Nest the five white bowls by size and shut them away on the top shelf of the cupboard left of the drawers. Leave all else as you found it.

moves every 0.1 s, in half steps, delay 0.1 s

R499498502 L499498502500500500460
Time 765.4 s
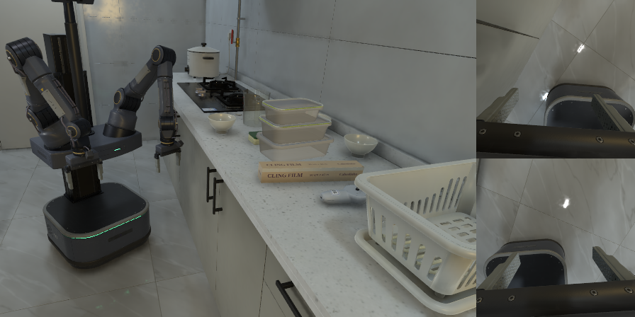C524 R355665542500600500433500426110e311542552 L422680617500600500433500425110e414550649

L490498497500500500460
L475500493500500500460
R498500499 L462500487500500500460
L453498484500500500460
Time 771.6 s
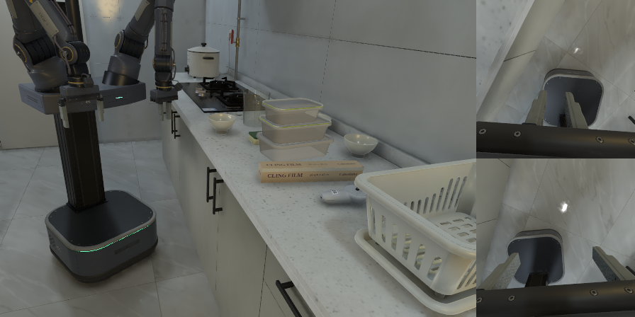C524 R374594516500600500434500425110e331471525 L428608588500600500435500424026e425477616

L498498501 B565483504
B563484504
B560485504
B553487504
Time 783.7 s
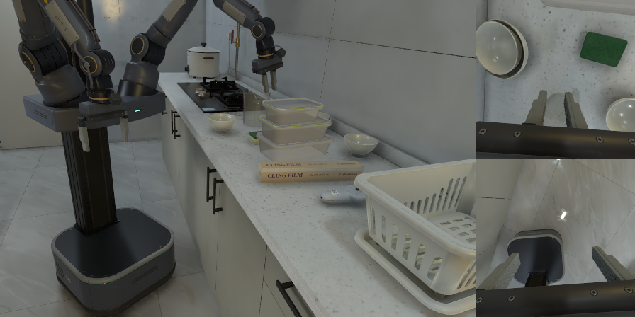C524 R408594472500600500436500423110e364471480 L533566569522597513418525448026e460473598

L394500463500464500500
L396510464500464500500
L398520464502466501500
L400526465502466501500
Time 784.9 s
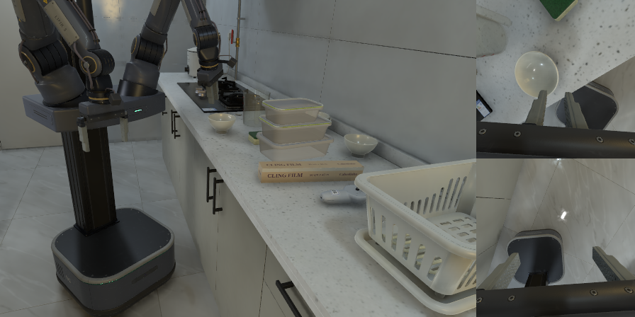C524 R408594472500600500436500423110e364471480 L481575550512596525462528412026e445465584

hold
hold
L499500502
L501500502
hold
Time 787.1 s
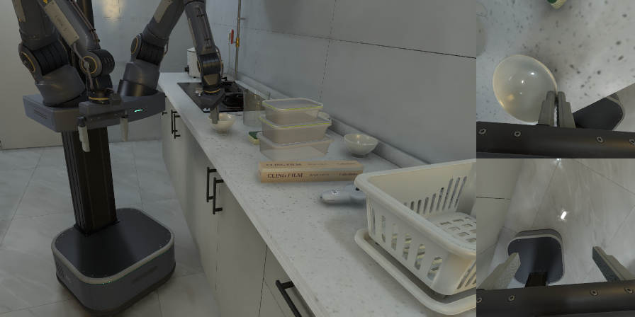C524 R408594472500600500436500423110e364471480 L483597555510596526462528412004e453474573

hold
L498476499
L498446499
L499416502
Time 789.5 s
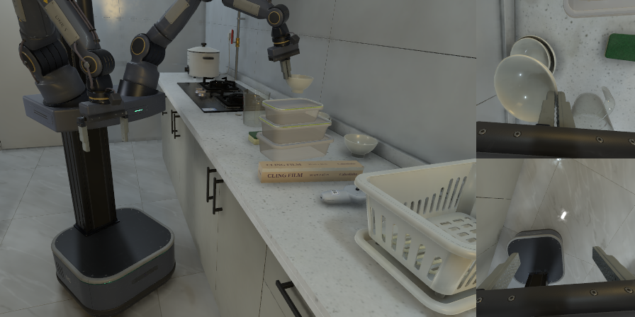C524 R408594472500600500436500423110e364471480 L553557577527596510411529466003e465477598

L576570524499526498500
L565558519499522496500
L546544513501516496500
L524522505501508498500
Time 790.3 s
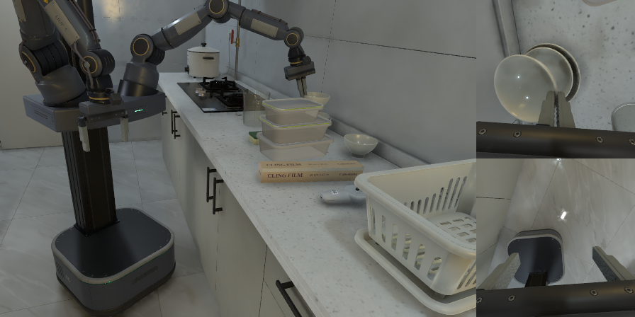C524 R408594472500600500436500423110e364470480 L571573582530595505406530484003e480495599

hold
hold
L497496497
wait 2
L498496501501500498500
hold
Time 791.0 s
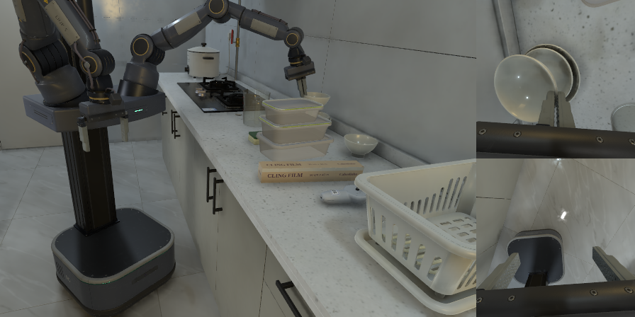C524 R408594472500600500436500423110e364471480 L571573582530595505406530484003e480495599

L498506501
L496524501
L495542503501500498500
L497552503
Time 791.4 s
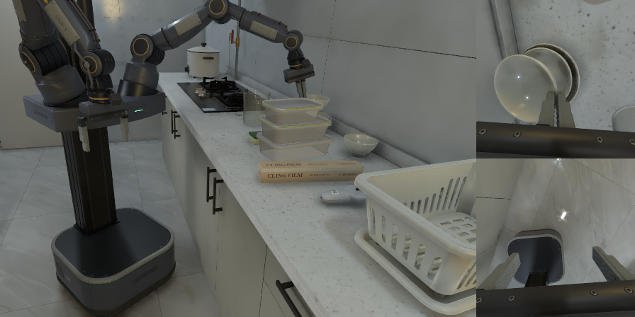C524 R408594472500600500436500423110e364471480 L570577582530595505406531484003e480496599

L497552503499498498500
L498540501
L496530501
L496522501501500498500
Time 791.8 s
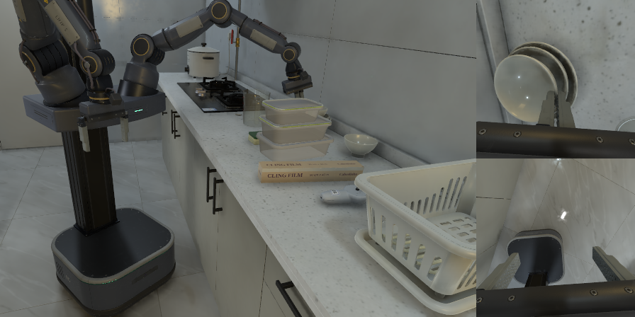C524 R408594472500600500436500423110e364471480 L570587582531595505406531483003e482499598

L498516501501500498510
L498508501
hold
hold
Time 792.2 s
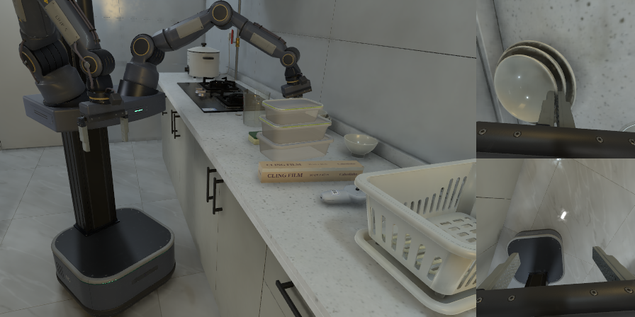C524 R408594472500600500436500423110e364471480 L570591583531595505407532483003e483501598

hold
hold
hold
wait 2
L490476499
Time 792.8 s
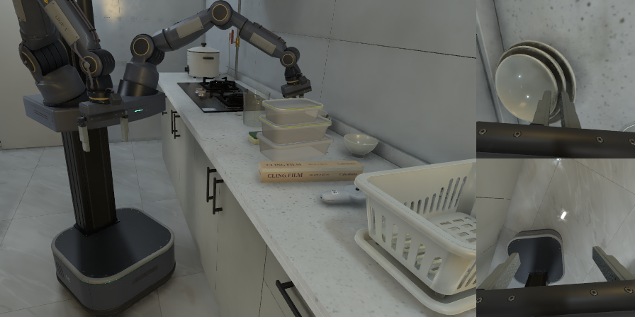C524 R408594472500600500436500423110e364471480 L570591583532595505407532484013e483501598

L482452499500500500513
L472428502500498500500
L462416510499496502500
L451414525499490502500
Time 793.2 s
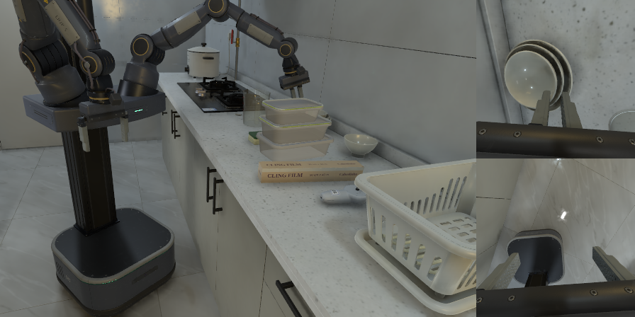C524 R408594472500600500436500423110e364471480 L566580583531595505407532483023e479494599

L444420542499486502500
L442424550500484500500
L443430554501482502500
L440430558501480502500
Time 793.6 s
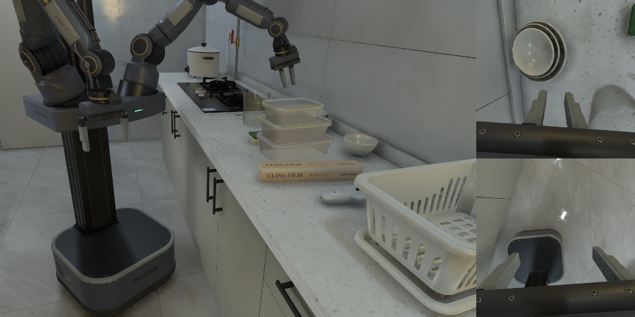C524 R408594472500600500436500423110e364471480 L555563591531595508409532473026e468479605

L440428558499480502500
L440430558499482502500
L443432554501482502500
L452444544501484502500
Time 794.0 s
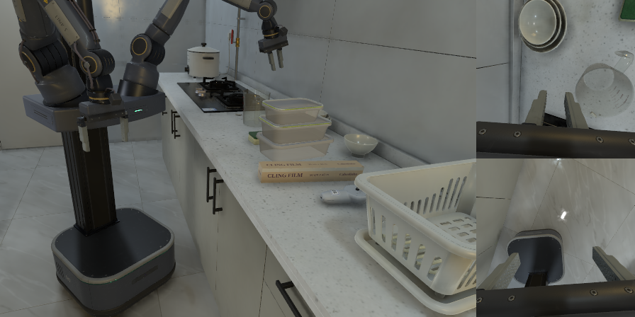C524 R408594472500600500436500423110e364471480 L542548604528595512413530460026e454468612

L463458533499488502500
L480476519
hold
hold
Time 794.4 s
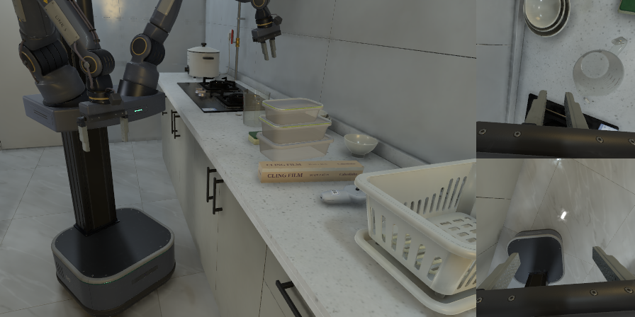C524 R408594472500600500436500423110e364471480 L536540609526596514416530454026e446464616

hold
L498498501
B504498500
B512494500
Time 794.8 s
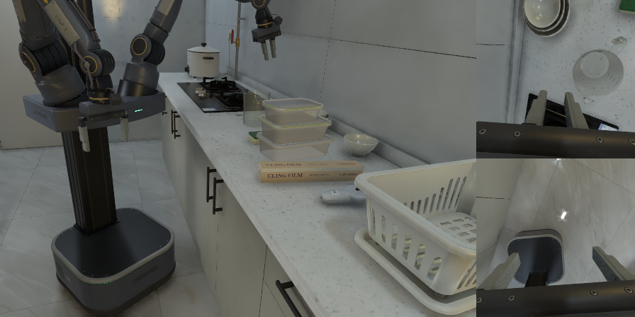C524 R408594472500600500436500423110e364471480 L536541609526596514416529454026e446464616

B521490500
B528486500
B535482500
B542478500
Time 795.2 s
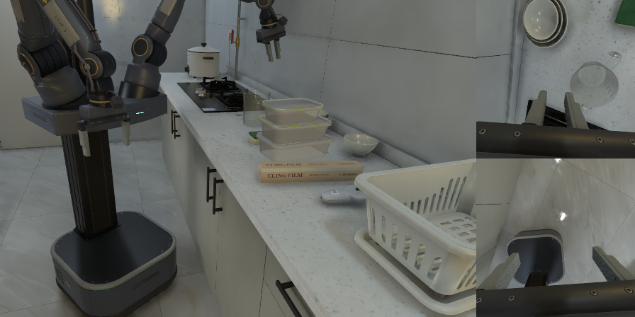C524 R413594462500600500436500423110e368471472 L540541599526596514416529454026e450464607

B549475500
B553473500
B557471500
B559470499
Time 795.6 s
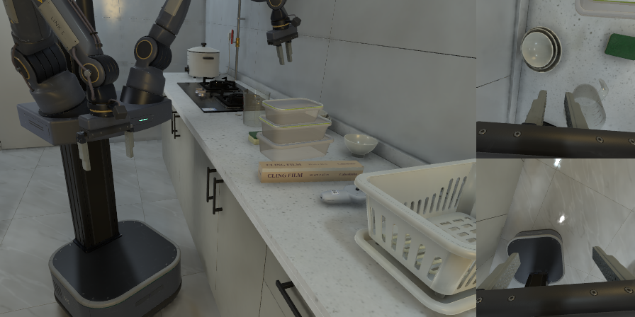C524 R422594439500600500436500423110e377471450 L550541577526596514416529454026e459464586

B563468499
B562469500
B563468500
B560469500
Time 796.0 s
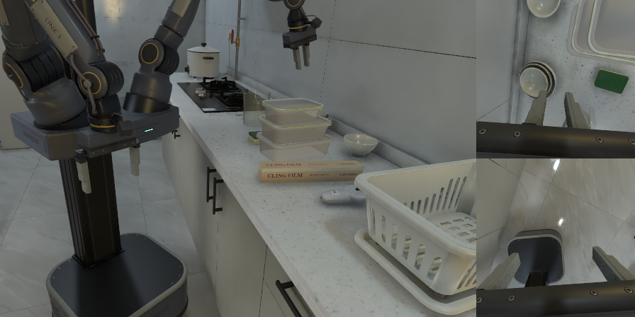C524 R434594412500600500436500423110e389471424 L562541549526596514416529454026e470464559

B555472500
B553473500
B548476500
B542479500
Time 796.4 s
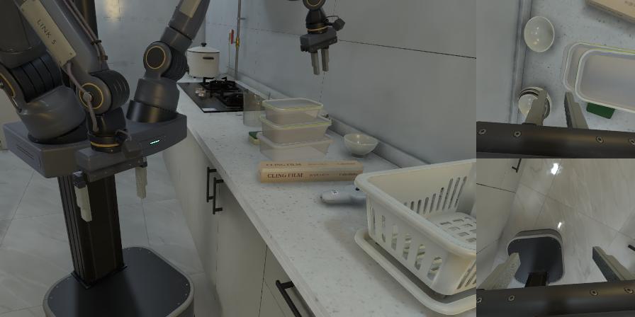C524 R445594387500600500436500423110e399471398 L572541525526596514416529454026e481464534

B534483500
B527486500
B518491500
B511495500
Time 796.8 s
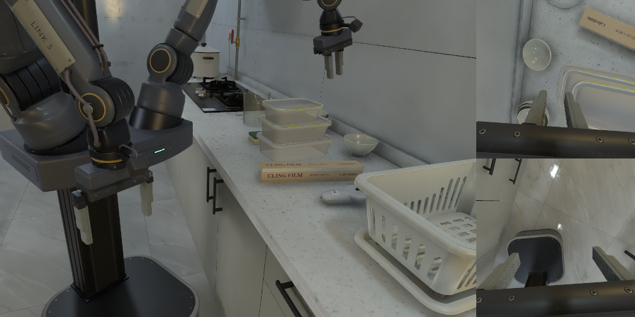C524 R451594373500600500436500423110e406470382 L578541510526596514416529455026e488464518

hold
hold
hold
hold
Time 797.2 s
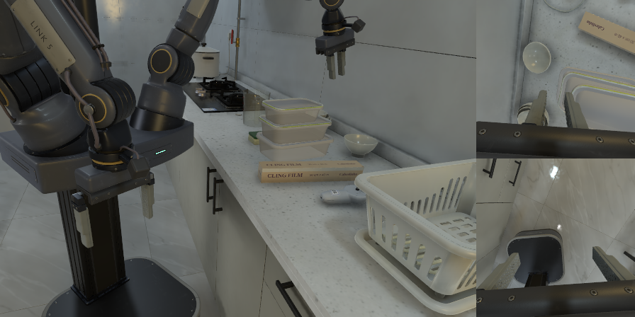C524 R451594372500600500436500423110e408470379 L579540509526596514416530454026e489464515

hold
L519504499500496500500
L540514499500490500500
L555536497500484500500
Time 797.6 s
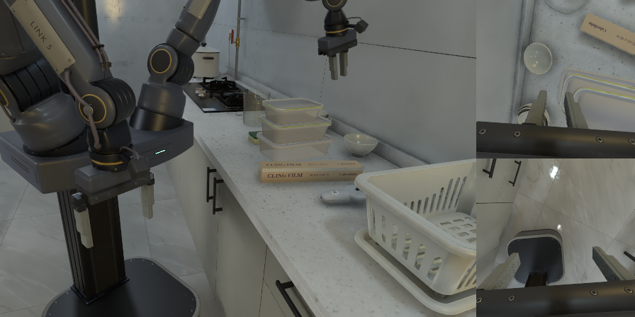C524 R452594371500600500436500423110e408471379 L582541509526596514417529453026e491465514

L559556496499480502500
L551574498499480502500
L540588499498480499500
L532594499499480498500
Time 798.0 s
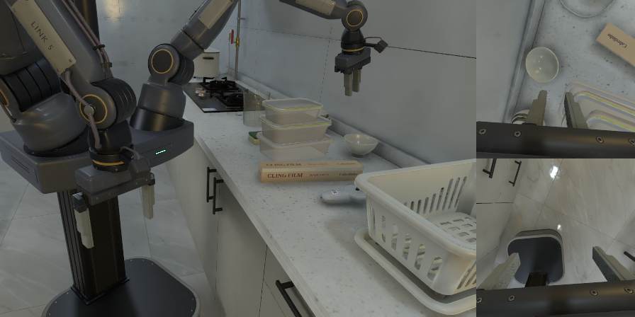C524 R452594371500600500436500423110e408471379 L594555508522596517424528441026e505474508

L528590498500480500500
L523576498500484500500
L517556499500488500500
L506526500
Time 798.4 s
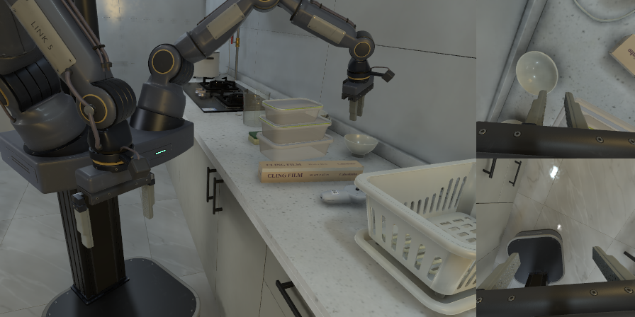C524 R452594371500600500436500423110e408471380 L600574508519596520433528432026e516485503

hold
hold
L498498499
hold
L499510502
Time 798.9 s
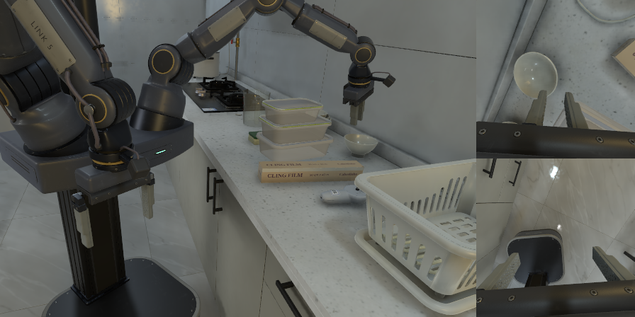C524 R452594371500600500436500423110e408471380 L601576508519596520434528431026e518488502

L500530506499498498500
L504550509
L506562514
L507562512
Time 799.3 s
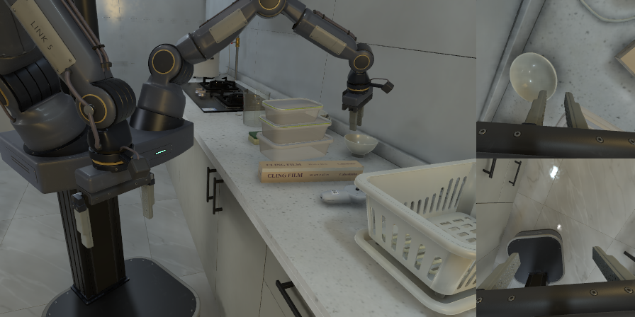C524 R452594371500600500436500423110e408471379 L602582509519596520434528430026e520490503

L505552510
L504536507
L504530507
L503522505500500500474
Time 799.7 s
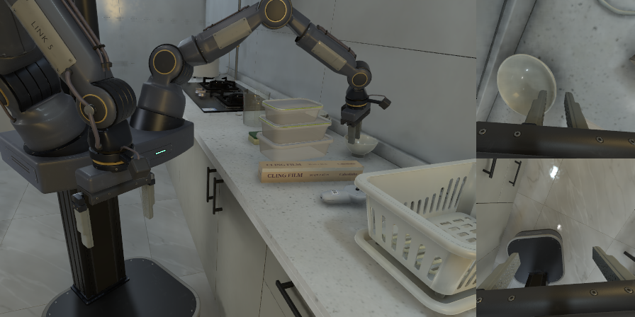C524 R452594371500600500436500423110e408471380 L604594511519596520434528430026e525497503

L499512502
hold
hold
hold
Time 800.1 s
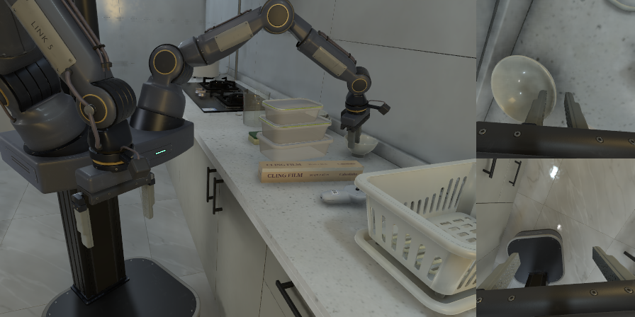C524 R452594371500600500436500423110e408471380 L604598512519596520434527430021e526500503

hold
hold
hold
hold
L498474499
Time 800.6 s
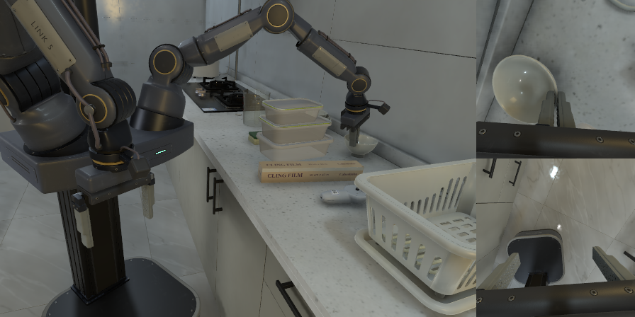C524 R452594371500600500436500423110e408471379 L604597512519596520435528430004e526500503

L498448501
L496416505
L492404514501498498500
L482408541501492498500
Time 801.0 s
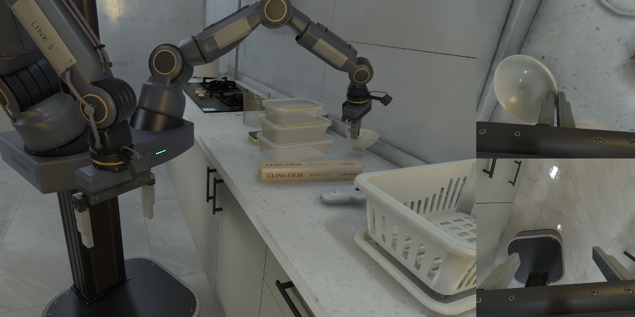C524 R452594371500600500436500423110e408471380 L604588512519596520434527430004e523495504

L469434570502486499500
L459460590502482499500
L457476598502480499500
L456484602502478501500
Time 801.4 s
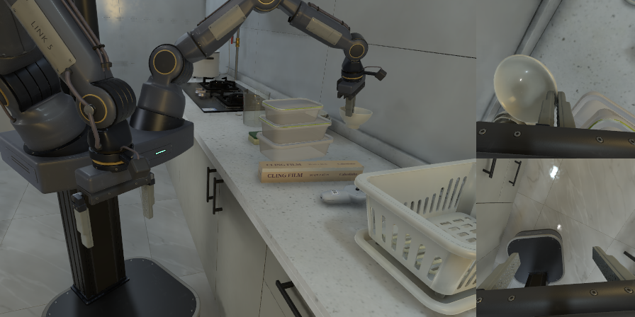C524 R452594371500600500436500423110e408471380 L598573525518596522441528424004e516485510

L456486604502478501500
L457486600502480499500
L454484603503478497500
L455484599502478499500
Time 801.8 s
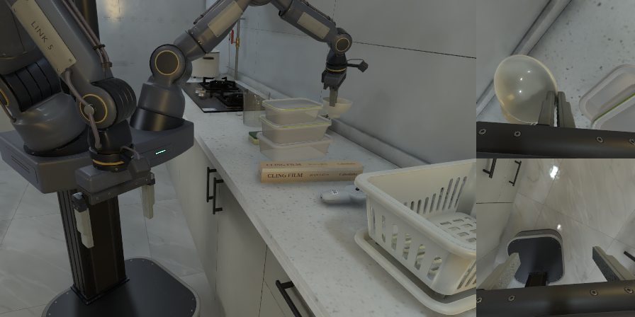C524 R452594371500600500436500423110e408471379 L589571547514596526454529416004e511481517

L458484596502480499500
L464486583504484499500
L470490560502488501500
L482492532
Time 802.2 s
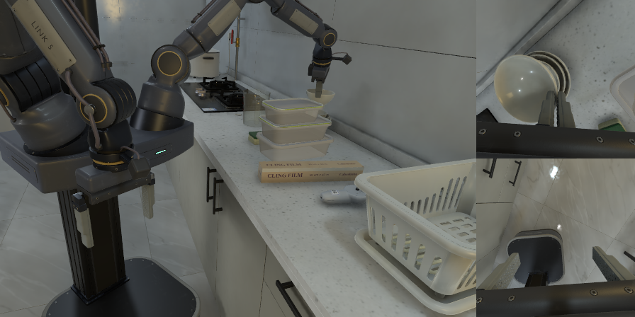C524 R452594371500600500436500423110e408471379 L581568568511595529467531411004e508480523

L493494510502498499500
L498496499502500499500
hold
L498500499
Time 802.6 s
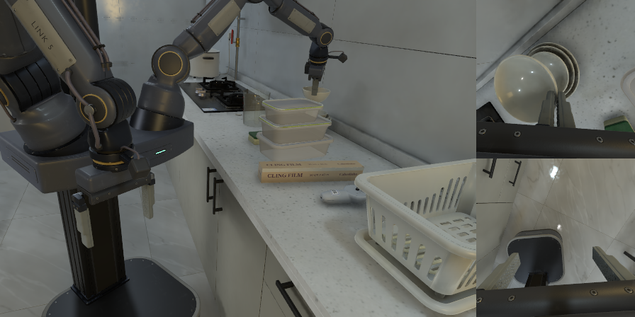C524 R452594371500600500436500423110e408471379 L579568572510595530470531410004e507480524

L498516499
L498536499
L500550500
L500554500
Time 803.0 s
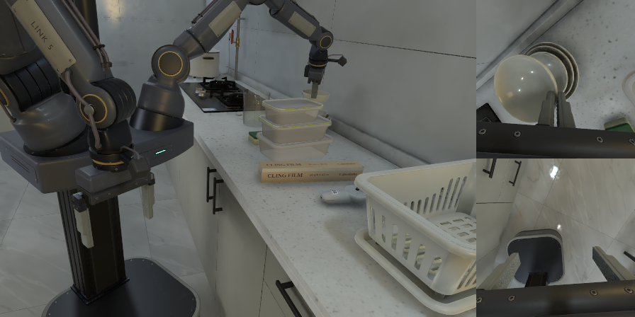C524 R452594371500600500436500423110e408471379 L579572572510595530469531410004e509481525

L498548499
L498534501
L498526499
L498522499500500500510
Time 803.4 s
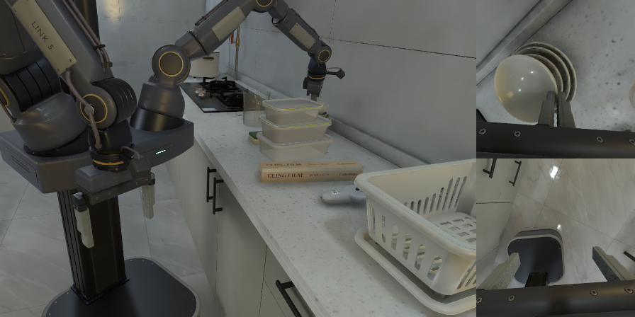C524 R452594371500600500436500423110e408471379 L579583572510595530469531410004e513486525

L498512499500500500509
L498502499
hold
L496500499
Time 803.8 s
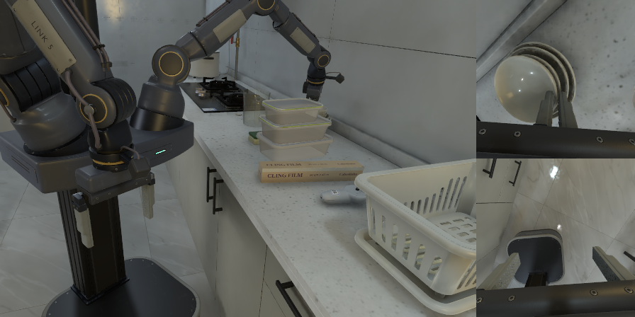C524 R452594371500600500436500423110e408471379 L579586572510595530470531410013e514487525

hold
hold
hold
hold
L496474493
